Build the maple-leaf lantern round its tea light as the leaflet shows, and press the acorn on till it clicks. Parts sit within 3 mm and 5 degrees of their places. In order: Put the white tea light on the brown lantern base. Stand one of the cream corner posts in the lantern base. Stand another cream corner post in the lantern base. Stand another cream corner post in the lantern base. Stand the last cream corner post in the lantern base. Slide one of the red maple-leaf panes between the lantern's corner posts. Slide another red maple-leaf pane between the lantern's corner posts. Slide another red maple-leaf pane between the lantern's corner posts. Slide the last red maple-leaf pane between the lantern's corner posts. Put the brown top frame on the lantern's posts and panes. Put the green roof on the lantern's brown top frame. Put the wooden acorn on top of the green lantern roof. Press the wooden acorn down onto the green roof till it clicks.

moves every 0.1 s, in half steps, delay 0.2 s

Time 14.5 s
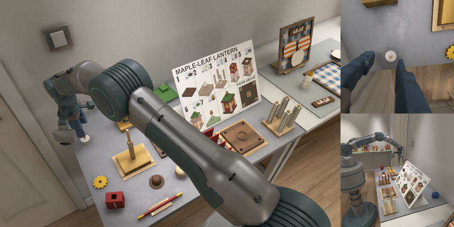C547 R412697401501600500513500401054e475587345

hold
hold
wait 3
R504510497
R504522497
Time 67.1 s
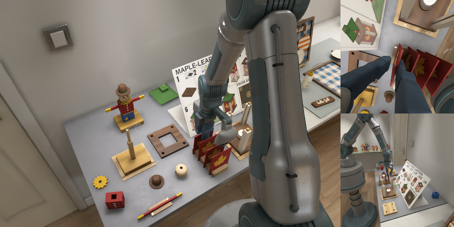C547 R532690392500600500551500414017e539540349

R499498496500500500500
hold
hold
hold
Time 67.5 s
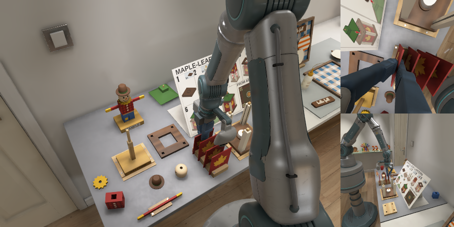C547 R532690392500600500551501414002e539540349

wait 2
R499478496
R499454496
R501418496
R501392496
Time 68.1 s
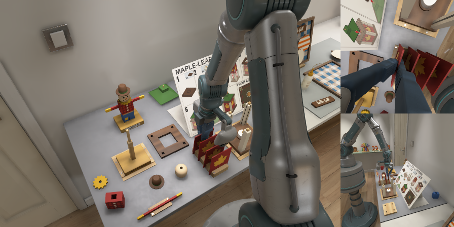C547 R532689392500600500551500414002e539539348

R502372498
R504370501
R525384516
R549406534
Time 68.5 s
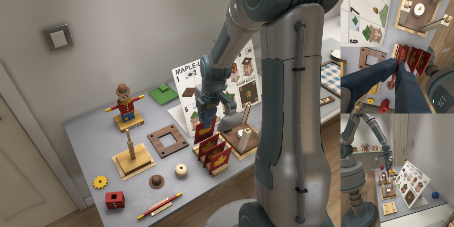C547 R532669392500600500550500414002e541528334

R577436555
R598460570
R607482576
R605494572
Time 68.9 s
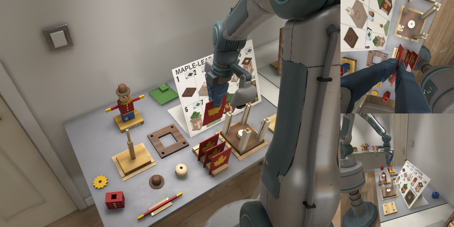C547 R541649398499600500550500414002e547523325

R588502561
R569506546
R541514525
R516522511
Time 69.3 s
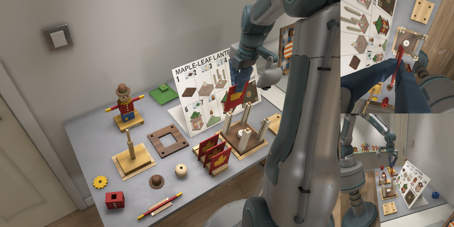C547 R562647413499600499550500414002e555528335

R502516502
R500506498
hold
hold
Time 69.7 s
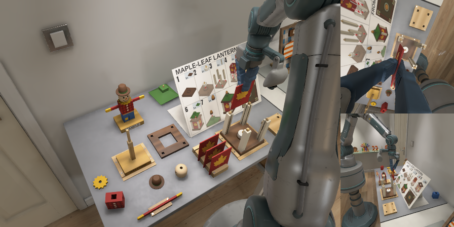C547 R567651417500600500550500414002e557532339

hold
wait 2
R505504503500500498500
R510512508
R509518506
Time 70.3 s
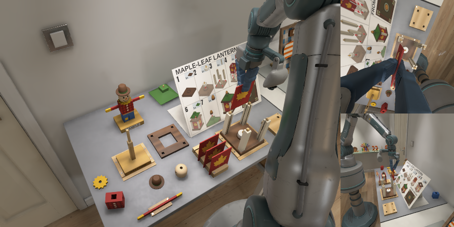C547 R567651417500600500550500414002e557532339

R504516501
R499508496
hold
hold
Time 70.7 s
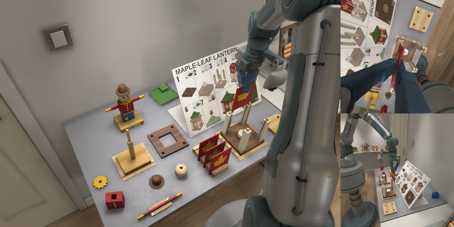C547 R569655419500600500550499414002e558534342

hold
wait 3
R499502496
R499506496
R500510498
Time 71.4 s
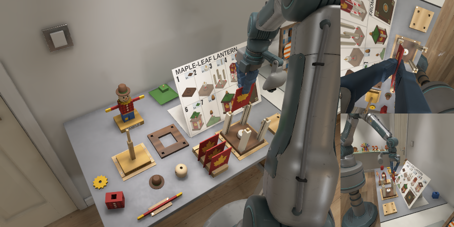C547 R569656419500600500550500414002e558534342

R500512498
hold
hold
R499496496
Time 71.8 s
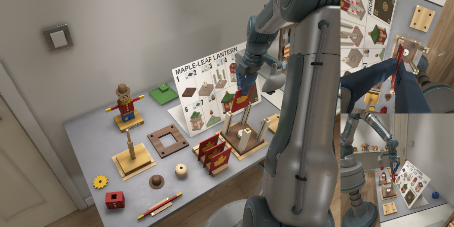C547 R569658419500600500550499414002e558535343

hold
R500500498
R502512498
R502526498
R500540498
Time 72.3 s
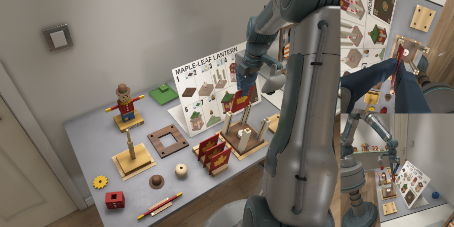C547 R569659419500600500550500414002e558535344

R500552498
R499558496
R499562496
R500558498
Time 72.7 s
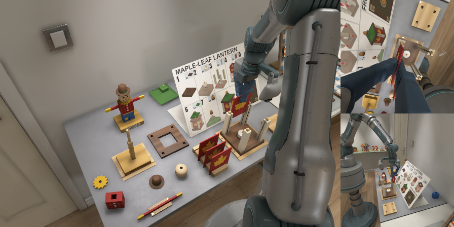C547 R569668419500600499550499414002e559538348

R500554498
R500546498
R499536496
R500524498
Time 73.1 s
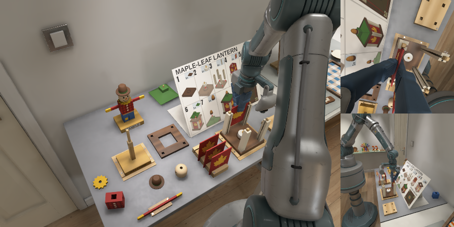C547 R569681419500600499550499414002e559544354

R500514498
R500508498
R500504498
R499502496500500500500
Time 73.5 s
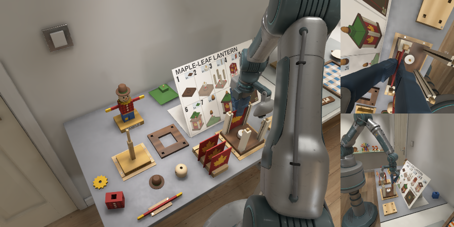C547 R569686419501600500550499414002e560548357

hold
hold
R499502496500500500510
R499502496500500500508
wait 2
